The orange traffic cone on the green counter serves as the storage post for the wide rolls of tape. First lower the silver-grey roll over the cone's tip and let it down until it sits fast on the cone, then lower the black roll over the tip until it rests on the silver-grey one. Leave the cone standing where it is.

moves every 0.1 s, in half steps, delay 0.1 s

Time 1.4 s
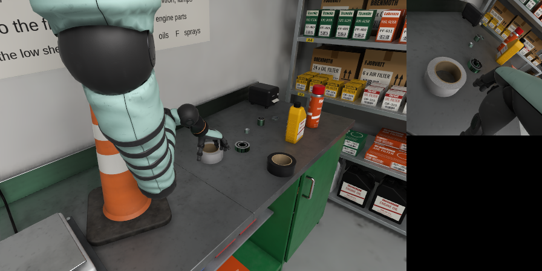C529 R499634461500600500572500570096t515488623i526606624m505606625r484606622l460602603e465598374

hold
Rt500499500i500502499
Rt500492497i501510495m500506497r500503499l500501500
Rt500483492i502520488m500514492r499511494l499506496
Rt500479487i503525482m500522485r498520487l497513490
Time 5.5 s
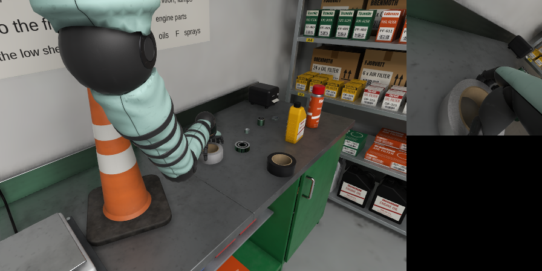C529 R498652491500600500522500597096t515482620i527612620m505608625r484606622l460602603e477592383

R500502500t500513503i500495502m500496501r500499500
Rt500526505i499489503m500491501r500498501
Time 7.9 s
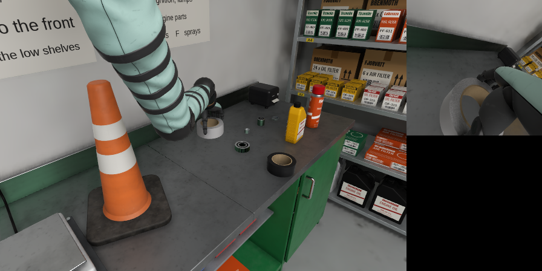C529 R498617491500600500522500597096t515490623i527611621m505612624r484608621l460601604e477559383

R500460500t497520502i500484504e500460500
R500466500i500485504e501460502
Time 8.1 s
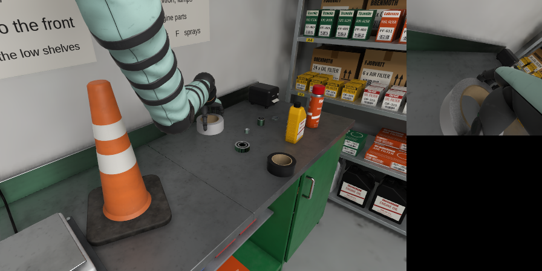C529 R498613491500600500522500597096t515490623i526610621m505611624r484608621l460601604e477554383

R500478500e501466502
hold
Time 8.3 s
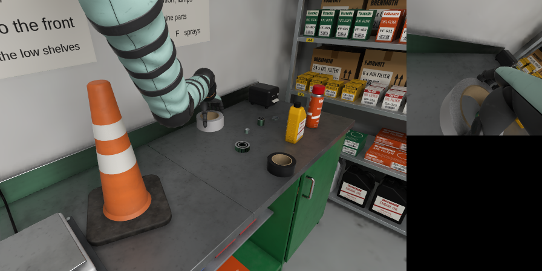C529 R498610491500600500522500597096t515490623i526610621m505611624r484608621l460601604e477550383

hold
hold
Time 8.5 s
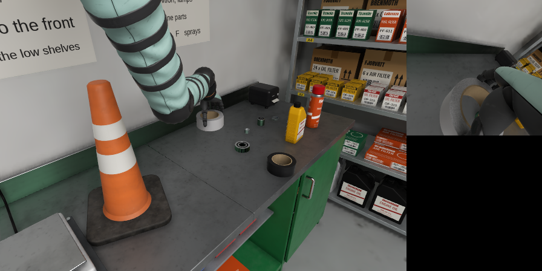C529 R498610490500600500522500597096t515490623i526610621m505611624r484608621l460601604e477550383

Rt498519502i500485504m500480502r501489503
hold
hold
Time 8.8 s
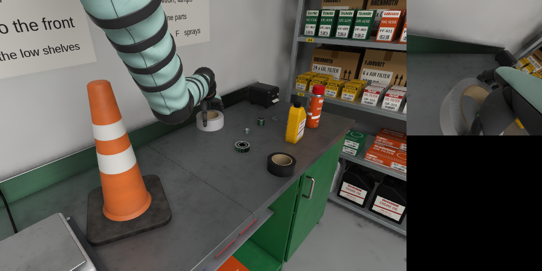C529 R498610491500600500522500597096t515490623i526610621m505611624r484608621l460601604e477550383

B501496504
B503489511
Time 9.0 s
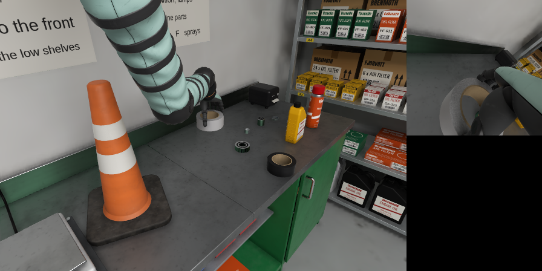C529 R498610490500600500522500598096t515490623i526610621m505611624r484608621l460601604e478550383

B506482520
Rt498518502i500485504r501488503 B508475528
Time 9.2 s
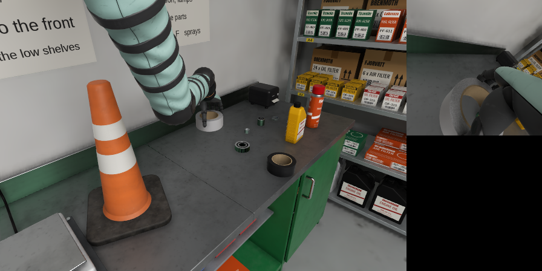C529 R497610489500600500519500598096t515490623i526610621m505611624r484608621l460601604e480550381

R501498502 B510468535
B512461542
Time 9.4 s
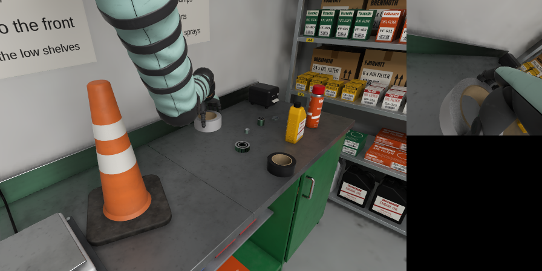C529 R495610487500600500514500599096t515489623i526610621m505611624r484608621l460601604e484550378

B514456548
B516451554
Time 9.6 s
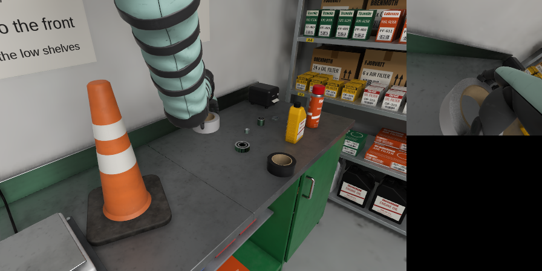C529 R493610484500600500507500600096t515489623i526610621m505611624r484608621l460601604e489550375

B518446559
B520442563
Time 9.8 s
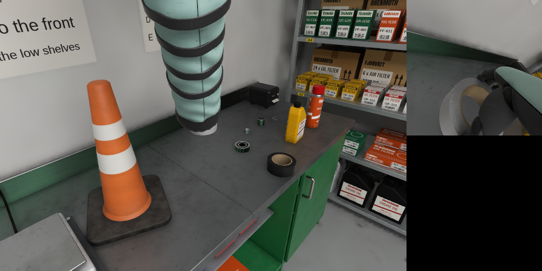C529 R490610480500600500497500600096t515489623i526610621m505611624r484608621l460601604e497550371

B521440566
B522437570
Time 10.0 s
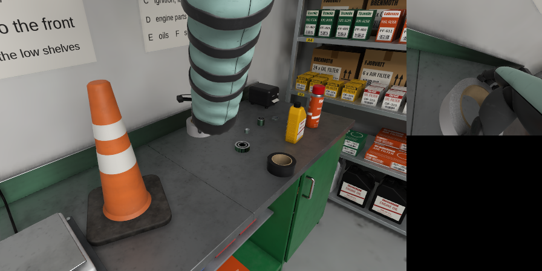C529 R487610475500600500487500599096t515489623i526610621m505611624r484608621l460601604e505550367

B523436572
B524435572
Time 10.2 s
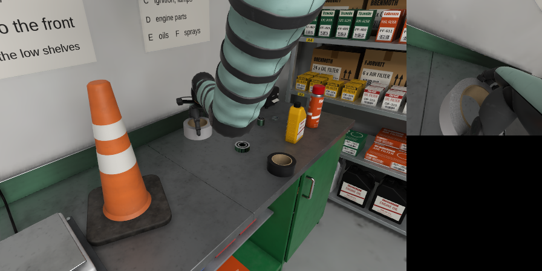C529 R485610469500600500476500597096t515489623i526610621m505611624r484608621l460601604e515550364

B523435571
B522436570
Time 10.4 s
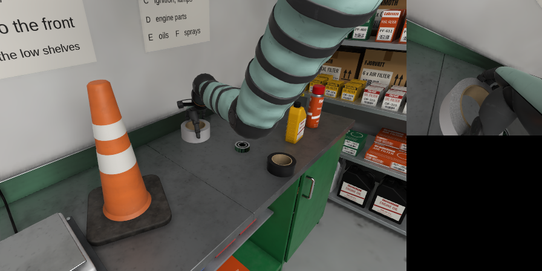C529 R484610464500600500465500594096t515489623i526610621m505611624r484608621l460601604e525550362

B522438569
B521440567
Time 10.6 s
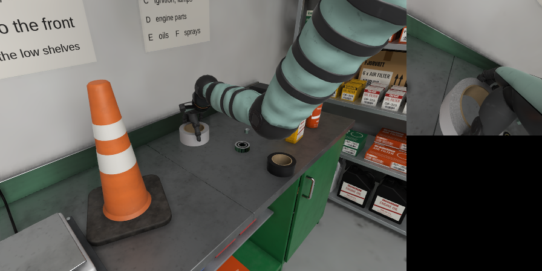C529 R483610458500600500455500589096t515489623i526610621m505611624r484608621l460601604e535550362

B520443563
B518447558
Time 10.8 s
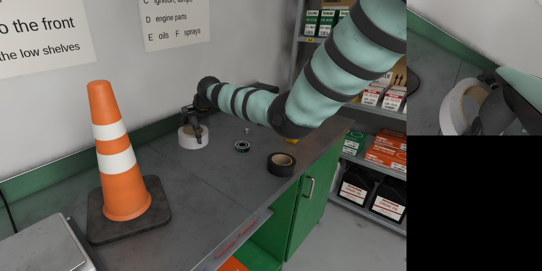C529 R483610453500600500447500584096t515489623i526610621m505611624r484608621l460601604e544550362

Rt498519502i500485504r502487503 B516452553
Ri500486504 B514458547
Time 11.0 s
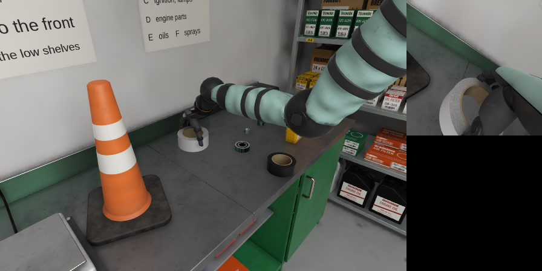C529 R483610448500600500440500580096t515489623i526610621m505611624r484608621l460601604e552550363

Ri500486504 B512463540
Ri500486504 B509469533
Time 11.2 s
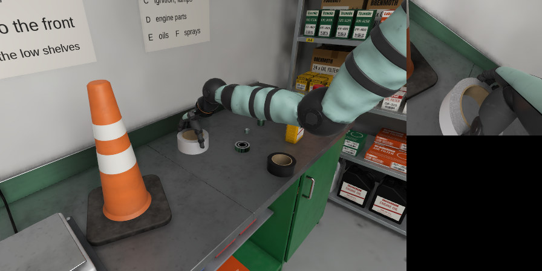C529 R483610445500600500435500576096t516489623i526610621m505611624r484608621l460601604e558550365

Ri500485505 B507476526
Ri500486505 B505484518
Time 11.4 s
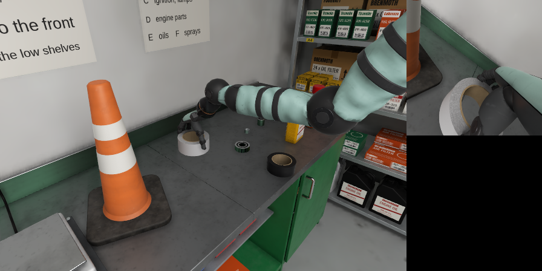C529 R484610443500600500431500573096t516489623i526610621m505611624r484608621l460601604e562550366

Ri500485505r502488503 B503491511
Ri500484504
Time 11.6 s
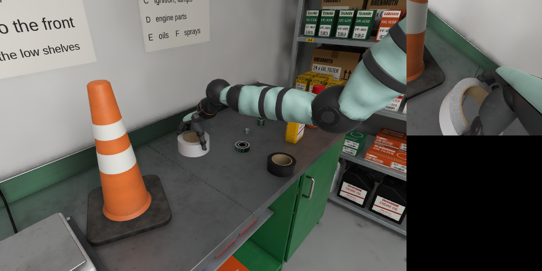C529 R484610442500600500430500571096t516489623i527611621m505611624r484608621l460601604e563550366

Ri500484504
hold
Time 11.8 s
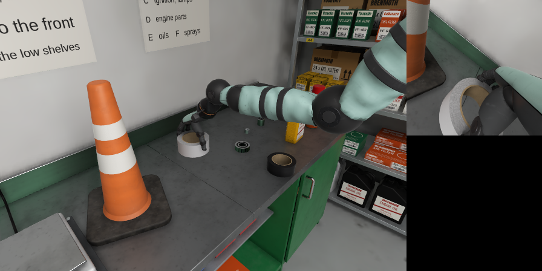C529 R483610442500600500430500571096t516489623i526610621m505611624r484608621l460601604e563550366

Ri500485504r502487503
Ri500485504r502487503
Rt497520502i500486504r502487503
Ri500486504r502487503
Ri500486504r502487503
Ri500486504r502487503
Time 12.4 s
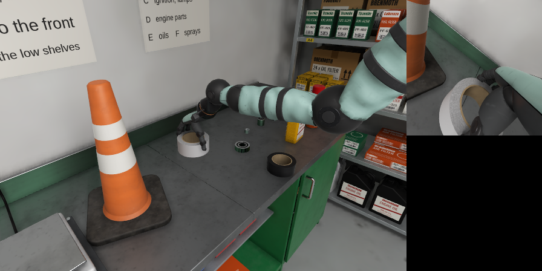C529 R484610442500600500430500571096t516489623i526610621m505611624r484608621l460601604e563550366

Ri500486504r502487503
R496490501i500486504r502487503
R483470499500498500500i500486504r502487503
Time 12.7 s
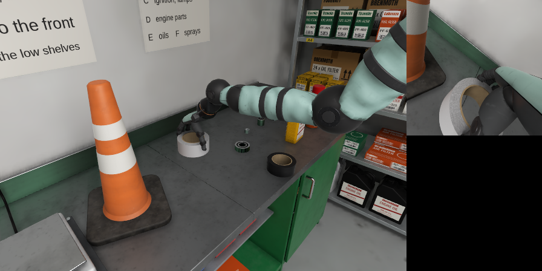C529 R483610442500600500430500571096t516489623i526610621m505611624r484608621l460601604e563550366

R468446499501496502500i500486504r502487503
R458424499501494502500i500486504r502487503
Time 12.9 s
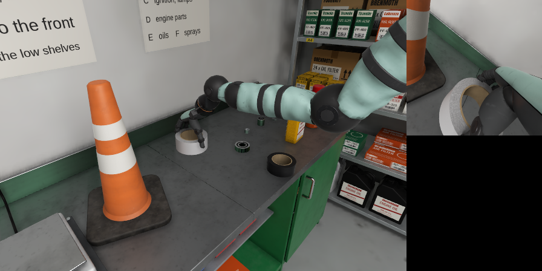C529 R480604442499600500429499570096t516489623i526610621m505611624r484608621l460601604e561549367

R453414498501494502500i500486504r502487503
R448408498503494501500i500486504r502487503
